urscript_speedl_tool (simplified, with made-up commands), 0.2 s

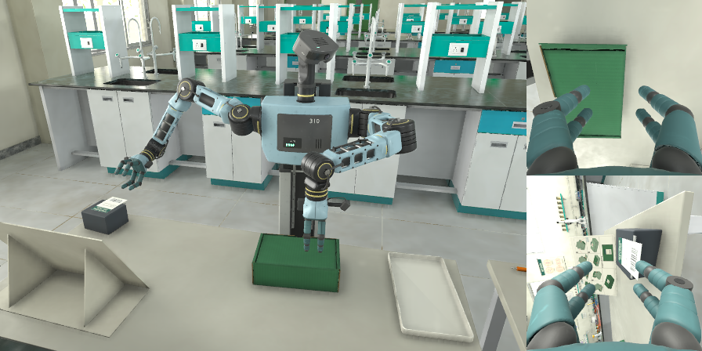R -557 632 1420, -38 31 -87, 13 95 28, 56, tips 18 -37 131, 19 36 131, -19 36 131, -19 -36 131. L 138 607 944, 0 100 0, -15 0 -99, 64, tips 18 40 131, 19 -40 131, -19 -40 131, -19 40 131. Base. Camera 771, 0 40 92, 100 1 0

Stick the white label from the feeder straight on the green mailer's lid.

right: speedl(in_tool([0.002, 0.030, 0.013, 0.00, 0.00, 0.00]), a=5)
right: rq_move(149)
right: set_thumb([0.000, 0.024, -0.004])
right: set_index([0.000, -0.023, 0.000])
right: set_middle([0.000, -0.027, 0.001])
right: set_ring([0.000, 0.026, 0.000])
left: speedl(in_tool([0.000, 0.000, 0.000, 0.00, 0.00, 0.00]), a=5)
left: rq_move(108)
left: set_thumb([0.000, 0.000, 0.000])
left: set_index([0.000, 0.000, 0.000])
left: set_middle([0.000, 0.000, 0.000])
left: set_ring([0.000, 0.000, 0.000])
set_base([0.000, 0.000, 0.00])
